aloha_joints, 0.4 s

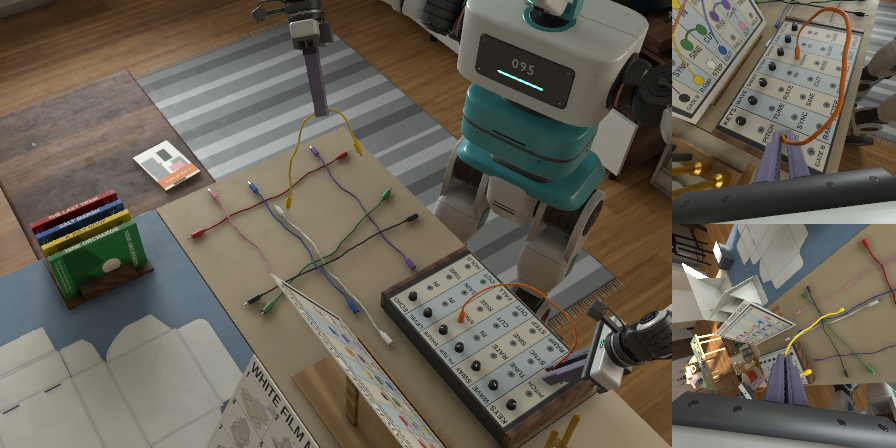R joints 126 76 -97 109 -61 76 -89, 452 -261 398, 36 50 -79, -69 -43 -59, 2. L joints 62 67 -75 84 110 -65 -70, 490 323 79, 11 -50 -86, -98 -21 0, 11. Torso joints 382. Base. Camera 1320 452 1325, -53 -41 -75, -62 79 0
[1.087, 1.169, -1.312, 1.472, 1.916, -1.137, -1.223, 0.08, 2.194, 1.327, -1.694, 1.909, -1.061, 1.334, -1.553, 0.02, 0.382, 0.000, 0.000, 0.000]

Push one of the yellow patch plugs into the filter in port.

[1.088, 1.168, -1.314, 1.471, 1.911, -1.139, -1.221, 0.00, 2.194, 1.326, -1.694, 1.908, -1.061, 1.334, -1.552, 0.00, 0.381, 0.000, 0.000, 0.000]
